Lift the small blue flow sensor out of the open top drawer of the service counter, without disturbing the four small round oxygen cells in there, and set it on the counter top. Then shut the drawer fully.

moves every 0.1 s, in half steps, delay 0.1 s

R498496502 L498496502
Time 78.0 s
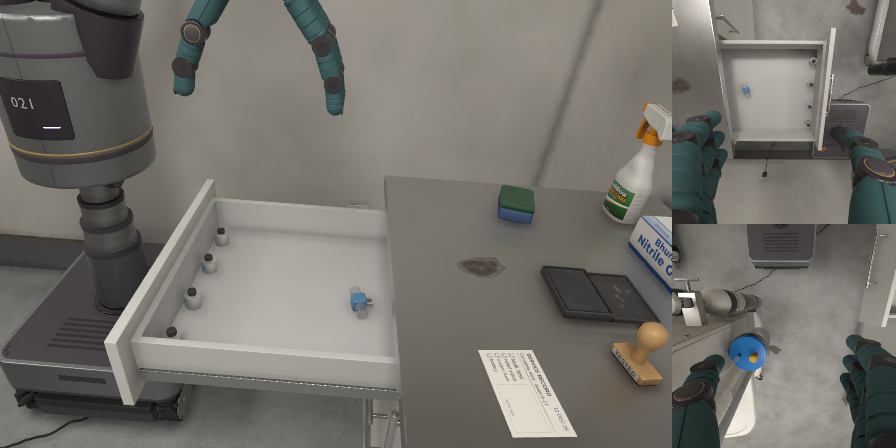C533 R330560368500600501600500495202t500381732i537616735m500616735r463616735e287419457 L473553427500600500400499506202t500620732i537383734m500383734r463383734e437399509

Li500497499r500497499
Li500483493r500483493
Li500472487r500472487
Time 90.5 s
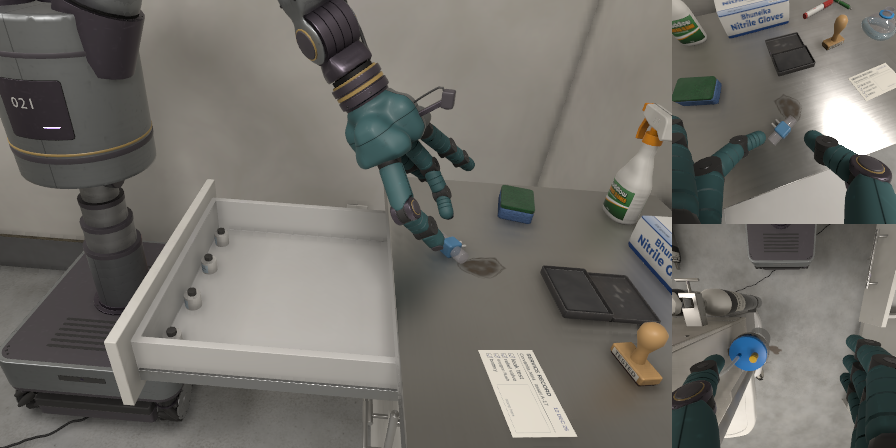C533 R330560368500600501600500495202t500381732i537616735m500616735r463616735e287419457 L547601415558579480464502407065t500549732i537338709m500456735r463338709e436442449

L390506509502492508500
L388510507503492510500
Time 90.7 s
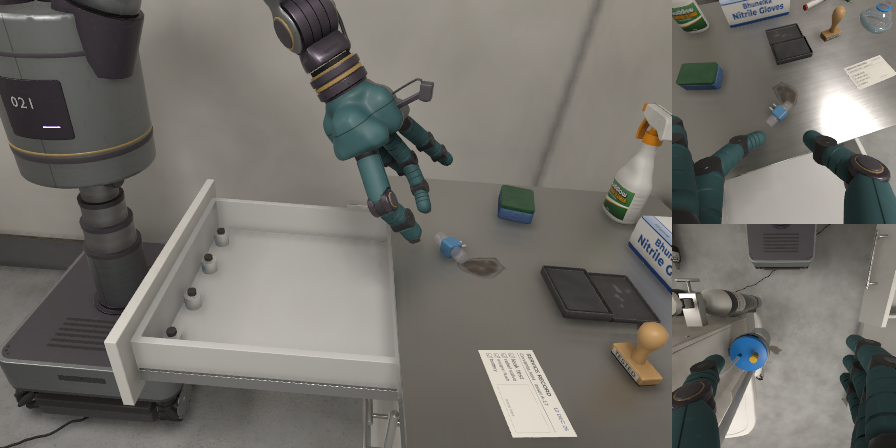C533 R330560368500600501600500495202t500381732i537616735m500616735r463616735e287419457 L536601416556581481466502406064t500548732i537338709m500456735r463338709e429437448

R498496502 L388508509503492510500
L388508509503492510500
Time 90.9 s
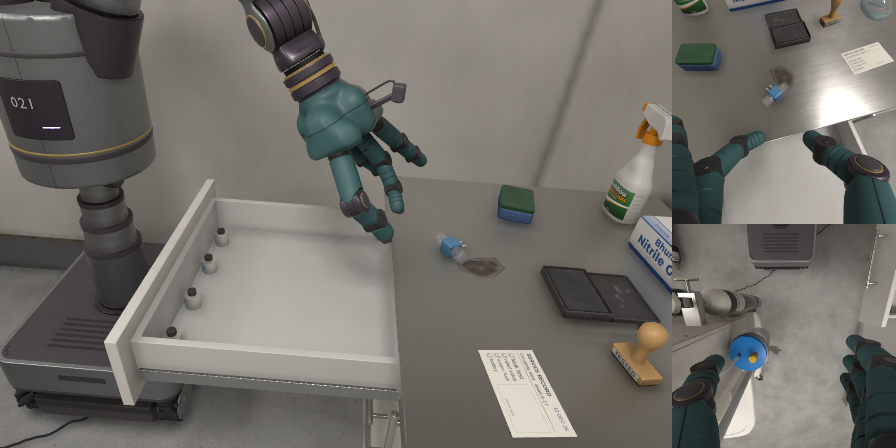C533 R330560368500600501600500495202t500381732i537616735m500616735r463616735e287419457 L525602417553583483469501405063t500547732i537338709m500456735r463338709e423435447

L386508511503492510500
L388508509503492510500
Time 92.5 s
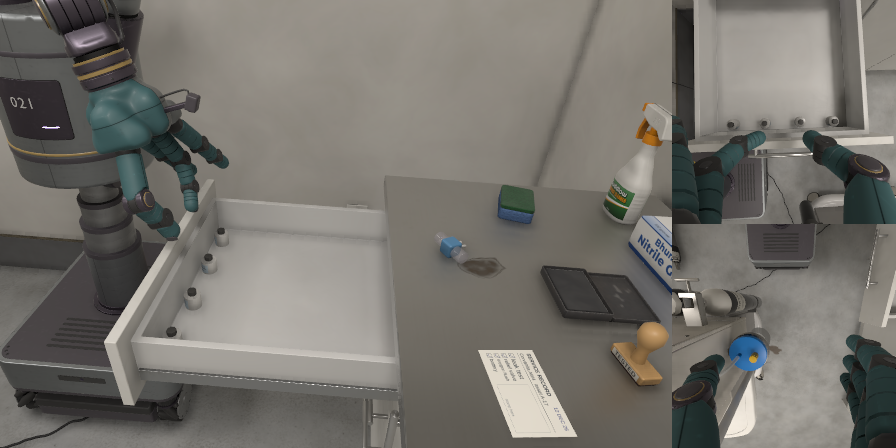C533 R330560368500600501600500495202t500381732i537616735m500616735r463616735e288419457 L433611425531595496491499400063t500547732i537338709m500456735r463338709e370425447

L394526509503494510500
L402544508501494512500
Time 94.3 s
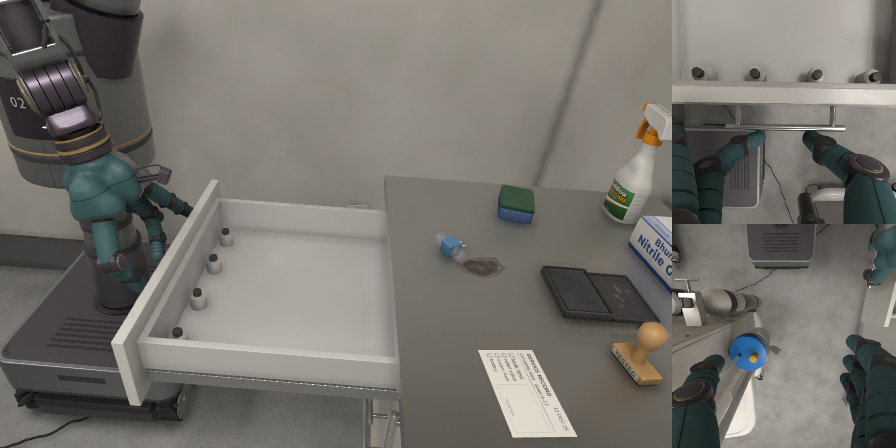C533 R330560368500600501600500495202t500381732i537616735m500616735r463616735e287419457 L417643426526597499495500400063t500547732i537338709m500456735r463338709e373449431

L598498498499498486500e507530486
L610496495499498486500t500499500e509532483
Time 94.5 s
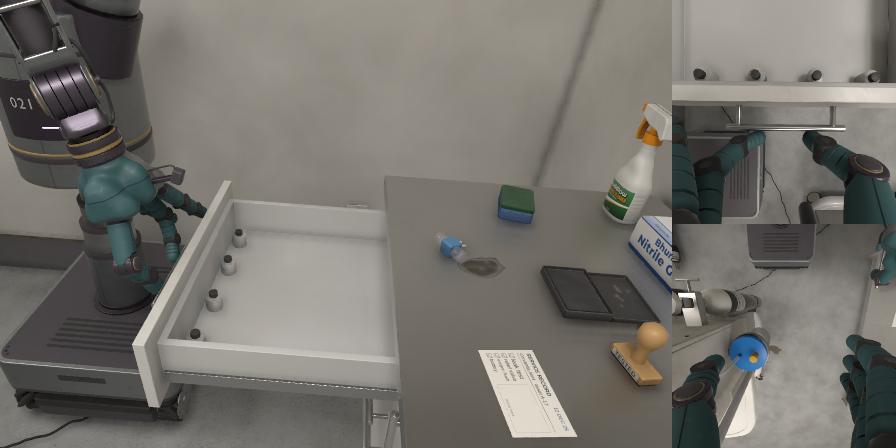C533 R330560368500600501600500495202t500381732i537616735m500616735r463616735e288419457 L426643426529596499495500400063t500547732i537338709m500456735r463338709e374451430

L616496497499498484500e513536483
L616496497499496484500t500499499e515538483
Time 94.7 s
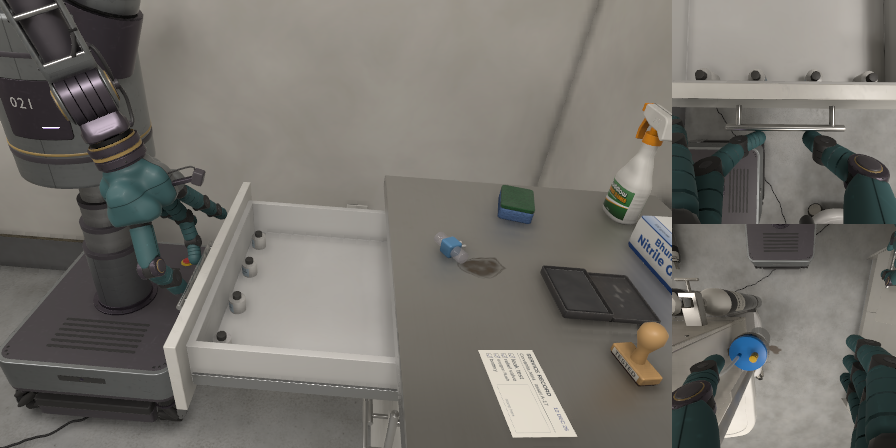C533 R330560368500600501600500495202t500381732i537616735m500616735r463616735e288419457 L437643425533594499495501400063t500547732i537338709m500456735r463338709e376453429

L614496497499496482500e513542483
L612496497497498482500e513544483
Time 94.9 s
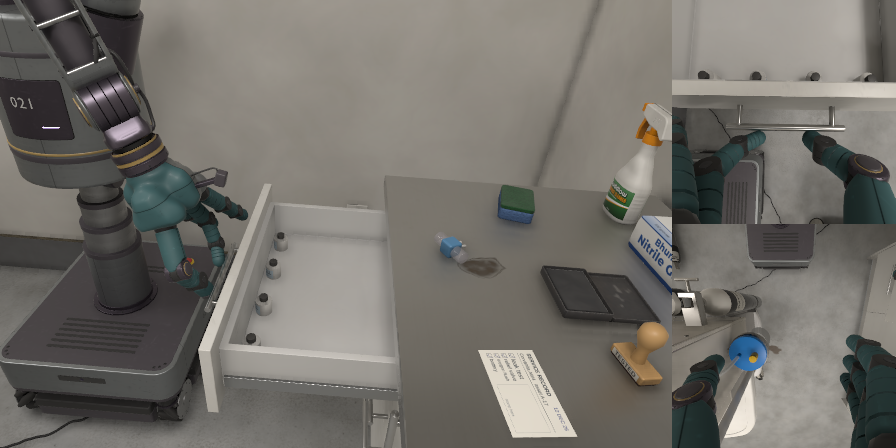C533 R330560368500600501600500495202t500381732i537616735m500616735r463616735e288419457 L449643424538593499496501400063t500547732i537338709m500456735r463338709e380456427

L612496497497498482500
L612494497497500482500
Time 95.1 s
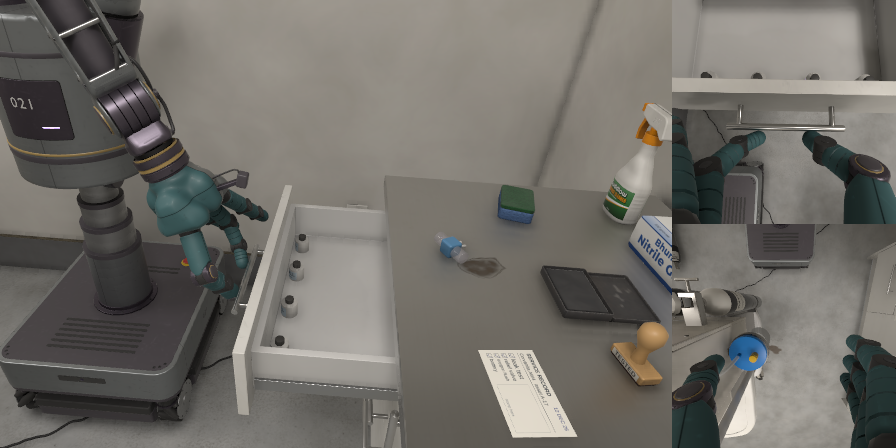C533 R330560368500600501600500495202t500381732i537616735m500616735r463616735e288419457 L461644424543590499496501400063t500547732i537338709m500456735r463338709e383460426

L612494497497498482500
L612494497497498482500
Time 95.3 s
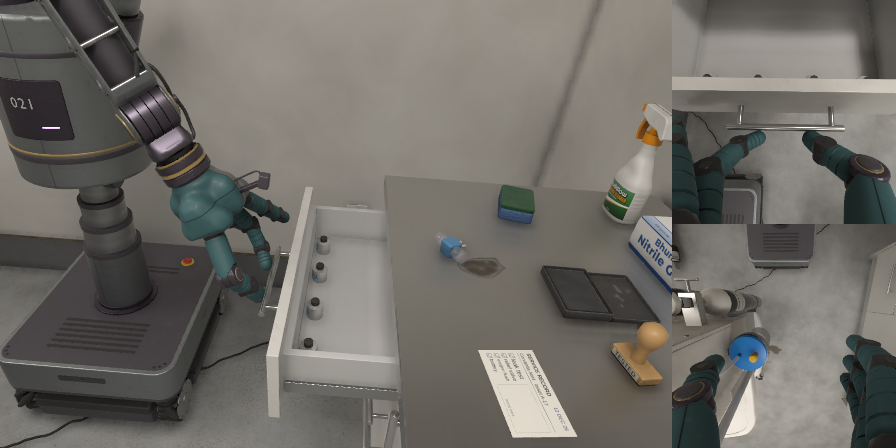C533 R330560368500600501600500495202t500381732i537616735m500616735r463616735e287419457 L473643423547588499495501400062t500546731i537338709m500456735r463338709e386464424

L612494497497498482500
L610494497497500482500t500500501
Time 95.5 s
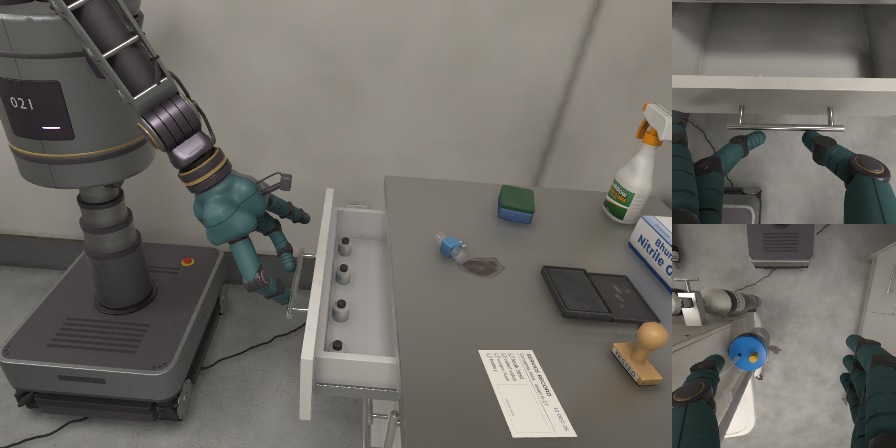C533 R330560368500600501600500495202t500381732i537616735m500616735r463616735e287419457 L485644422552585499496501400062t500546731i537338709m500456735r463338709e389468423

L610494495497500482500e517562487
L606496495497498484500e521562489
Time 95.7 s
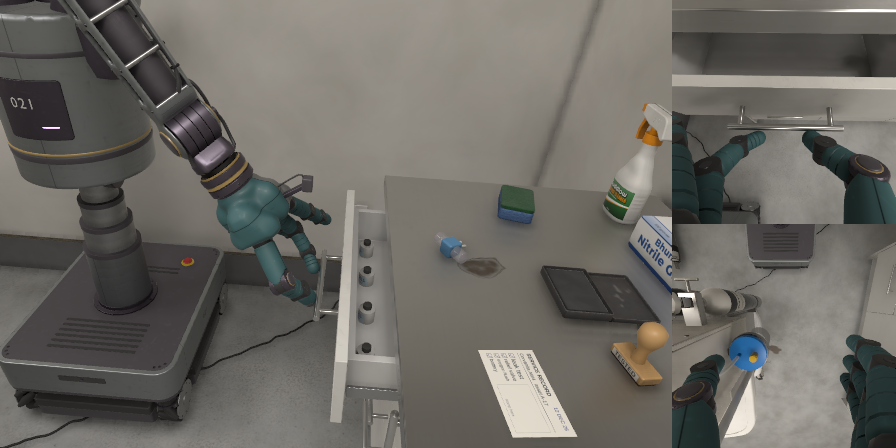C533 R330560368500600501600500495202t500381732i537616735m500616735r463616735e287419457 L497644422557582498496501400062t500546732i537338709m500456735r463338709e393473422

L598494496497498490500e534550494
L586494497e548530501
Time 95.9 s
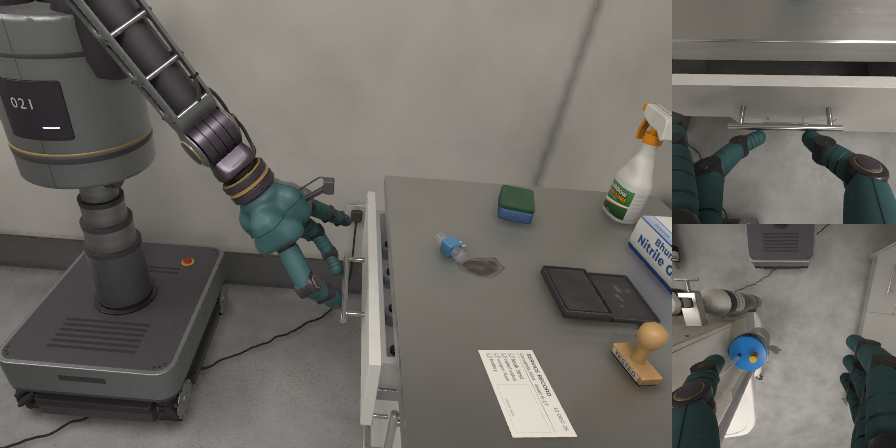C533 R330560368500600501600500495202t500381732i537616735m500616735r463616735e287419457 L508644421560580498496501400062t500546732i537338709m500456735r463338709e396478421

L570494500t500501500e548518505
L554494501e540514506
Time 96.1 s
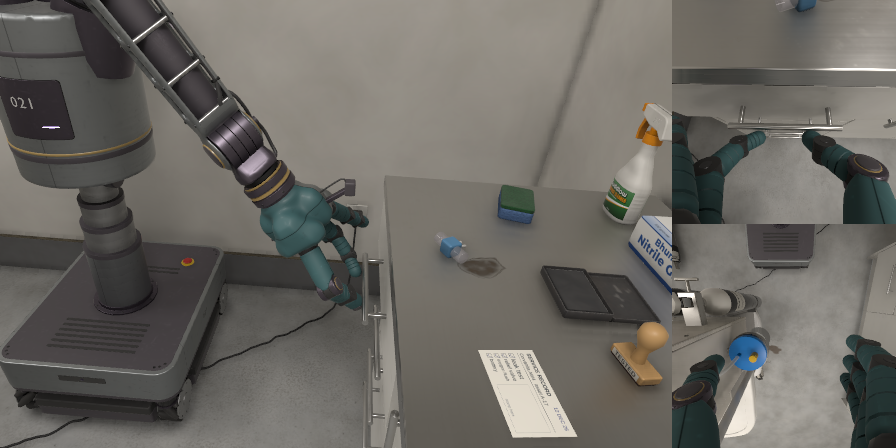C533 R330560368500600501600500495202t500381732i537616735m500616735r463616735e287419457 L517644420560580498496501400062t500546732i537338709m500456735r463338709e401481421

L540494500e534510506
L530494500e526510504
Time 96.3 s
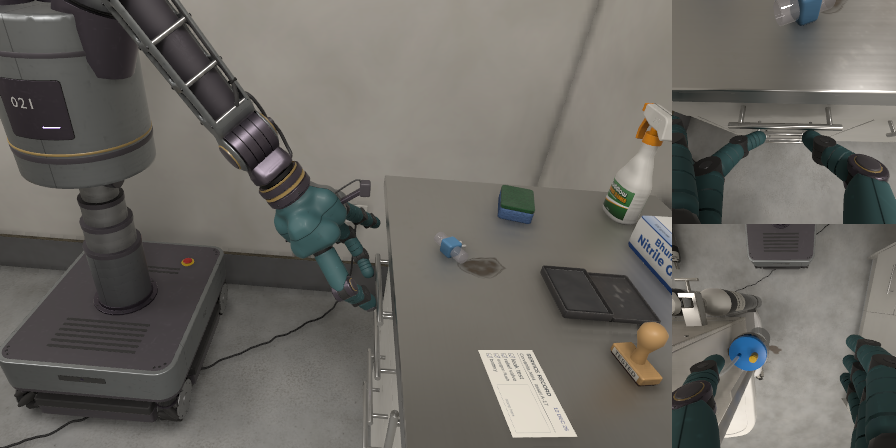C533 R330560368500600501600500495202t500381732i537616735m500616735r463616735e287419457 L522643420561580498496501400062t500546732i537338709m500456735r463338709e406481422

L516496501e512512501
Le500512498
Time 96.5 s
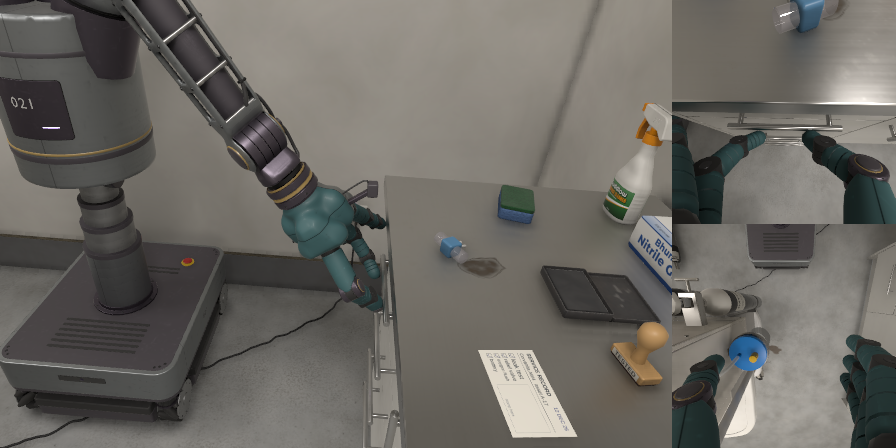C533 R330560368500600501600500495202t500381732i537616735m500616735r463616735e287419457 L525643420560580498496500400062t500546732i537338709m500456735r463338709e410481423

hold
hold
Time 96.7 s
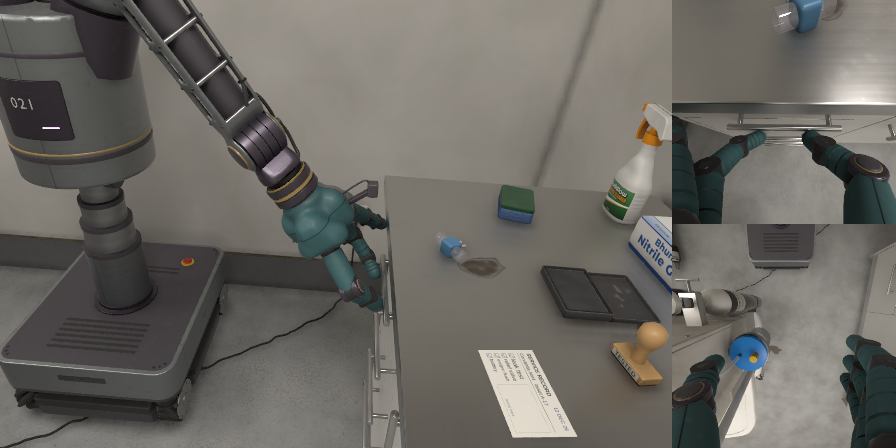C533 R330560368500600501600500495202t500381732i537616735m500616735r463616735e287419457 L525643420561580497495500400062t500546732i537338709m500456735r463338709e410481423

L490490503
L472484504t500502500
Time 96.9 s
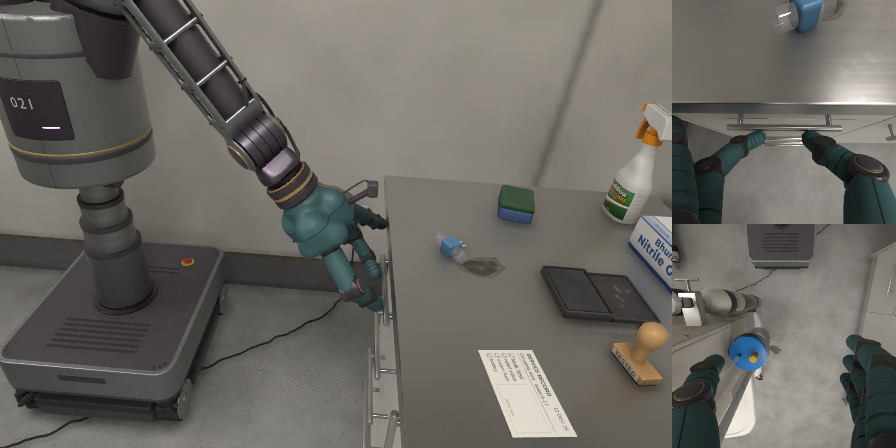C533 R330560368500600501600500495202t500381732i537616735m500616735r463616735e287419457 L525643420561579497495500400062t500546732i537338709m500456735r463338709e410481423

L450474505
L436464506t500501500
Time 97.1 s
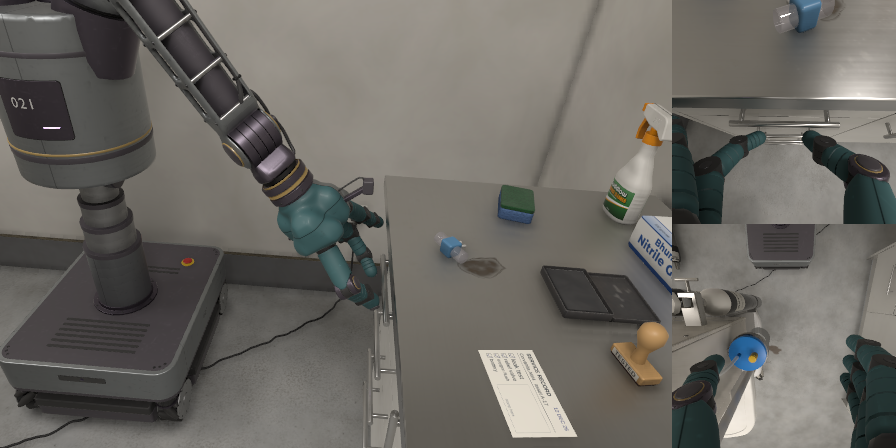C533 R330560368500600501600500495202t500381732i537616735m500616735r463616735e287419457 L522642420561579497496500400063t500547732i537338709m500456735r463338709e408480423

L432450504
L434442504t500499500
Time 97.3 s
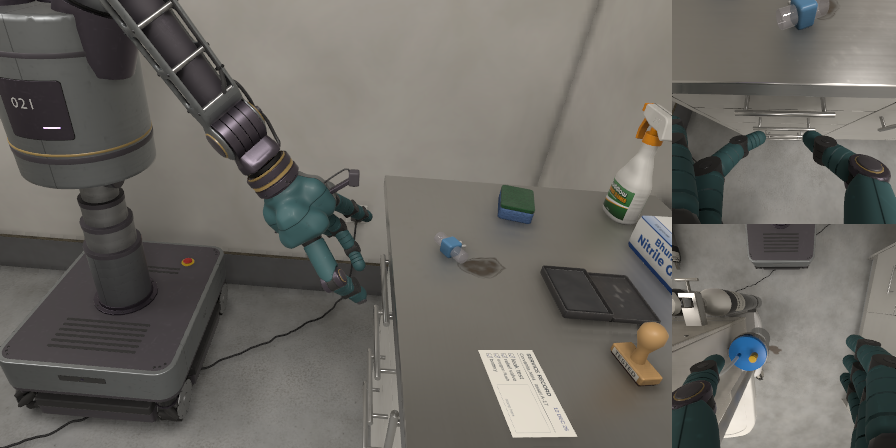C533 R330560368500600501600500495202t500381732i537616735m500616735r463616735e288419457 L515638420561579497496499400063t500547732i537338709m500456735r463338709e403476423

L442444506
L454454505
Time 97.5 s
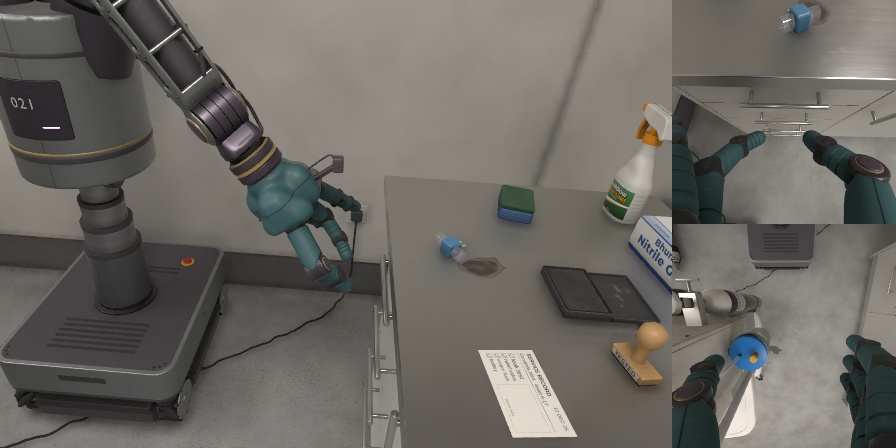C533 R330560368500600501600500495202t500381732i537616735m500616735r463616735e287419457 L508632421561579497496499400063t500547732i537338709m500456735r463338709e397471423

L468464504
L476474501
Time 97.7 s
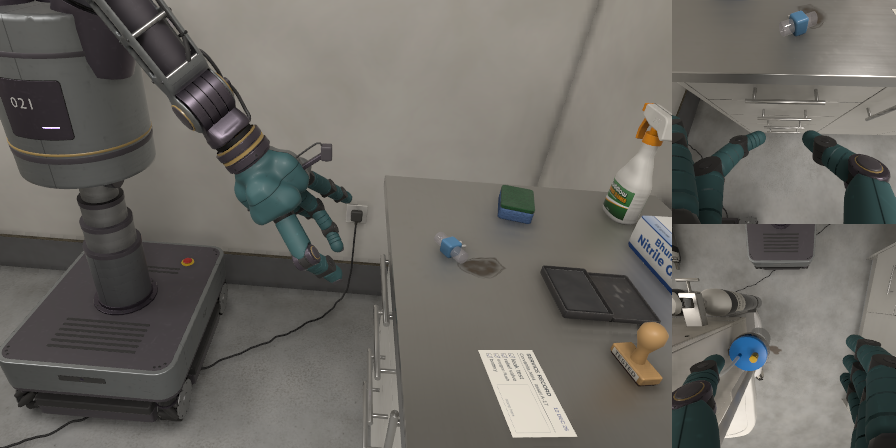C533 R330560368500600501600500495202t500381732i537616735m500616735r463616735e287419457 L504628421561579497496499400062t500547732i537338709m500456735r463338709e392466424

hold
L494492502
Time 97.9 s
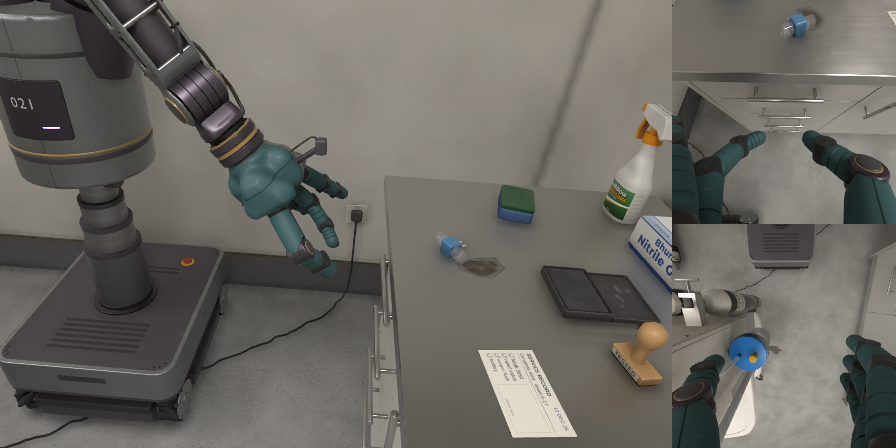C533 R330560368500600501600500495202t500381732i537616735m500616735r463616735e287419457 L502626421561579497496499400062t500546732i537338709m500456735r463338709e389464425

hold
hold
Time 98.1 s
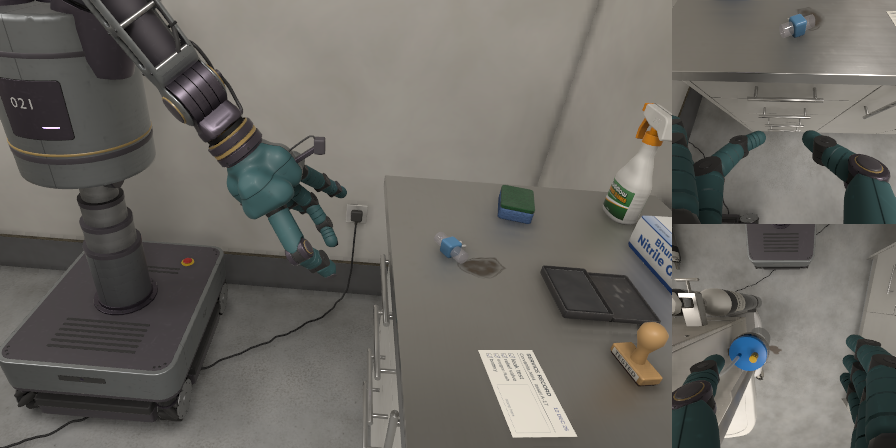C533 R330560368500600501600500495202t500381732i537616735m500616735r463616735e287419457 L502626421561579498496500400062t500546732i537338709m500456735r463338709e388464425

hold
L498496502
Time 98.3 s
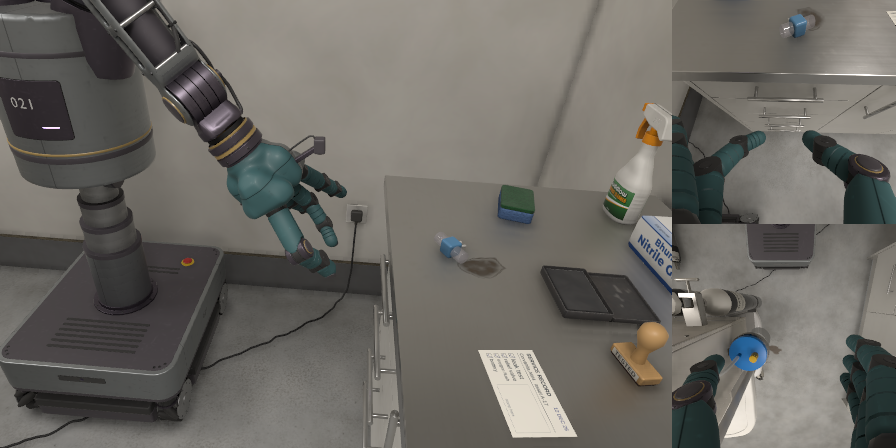C533 R330560368500600501600500495202t500381732i537616735m500616735r463616735e287419457 L502626421561579498496500400062t500546732i537338709m500456735r463338709e388463425

hold
hold
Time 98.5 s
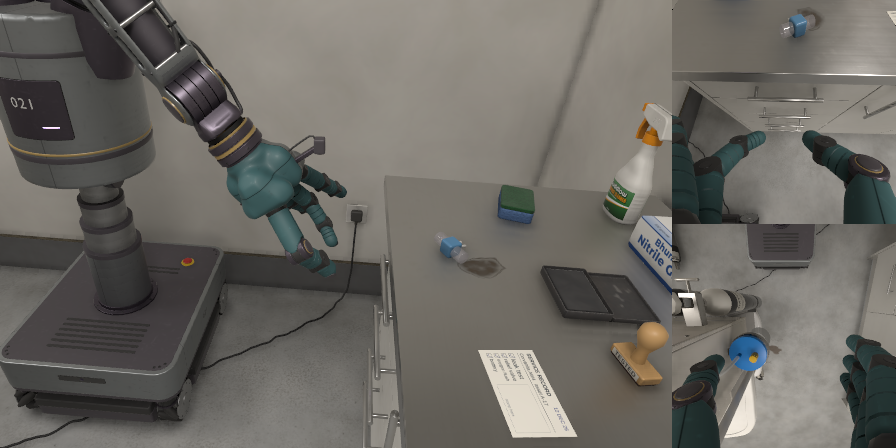C533 R330560368500600501600500495202t500381732i537616735m500616735r463616735e287419457 L502626421561579498496500400062t500546732i537338709m500456735r463338709e387464425

hold
hold
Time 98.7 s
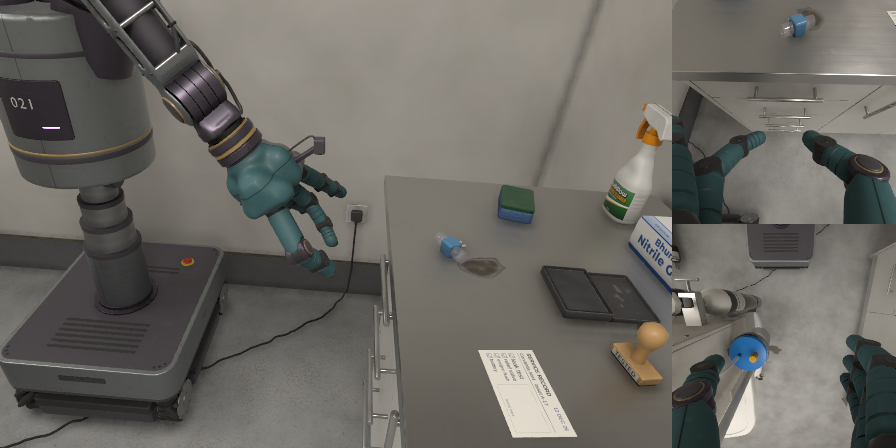C533 R330560368500600501600500495202t500381732i537616735m500616735r463616735e287419457 L502626421561579498496500400062t500546732i537338709m500456735r463338709e387464424

hold
hold
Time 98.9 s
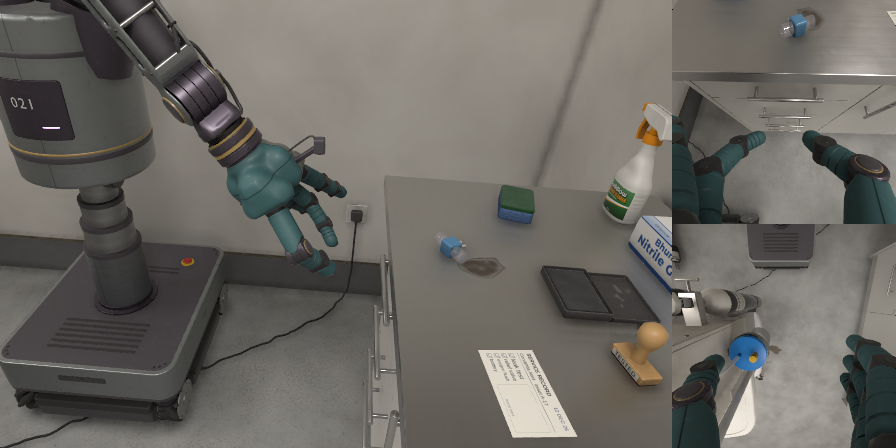C533 R330560368500600501600500495202t500381732i537616735m500616735r463616735e287419457 L502626421561579498496500400062t500546732i537338709m500456735r463338709e387464424

hold
hold
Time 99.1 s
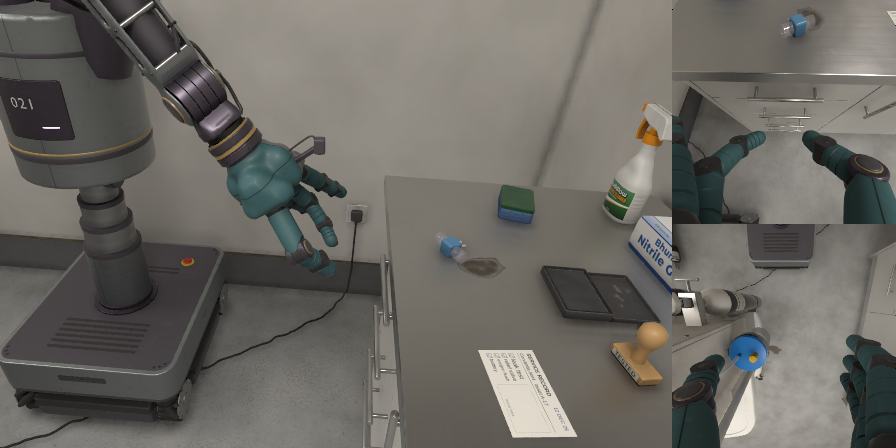C533 R330560368500600501600500495202t500381732i537616735m500616735r463616735e287419457 L502626421561579498496500400062t500546732i537338709m500456735r463338709e387464424

hold
hold
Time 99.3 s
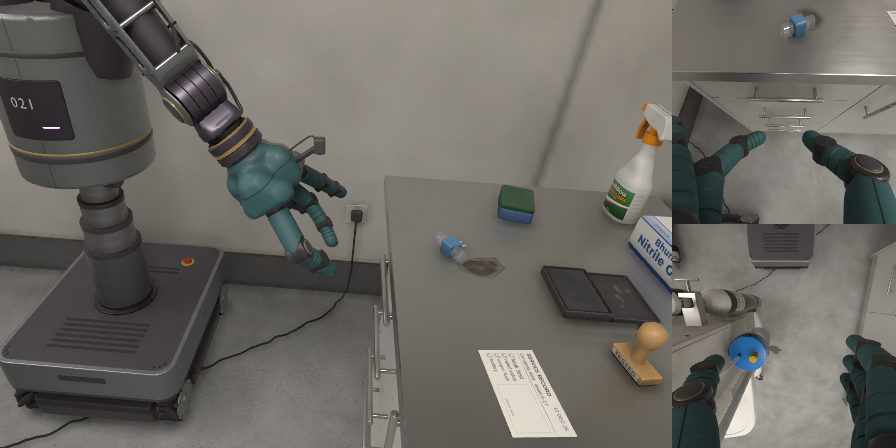C533 R330560368500600501600500495202t500381732i537616735m500616735r463616735e287419457 L502626421561579498496500400062t500546732i537338709m500456735r463338709e387464424

done
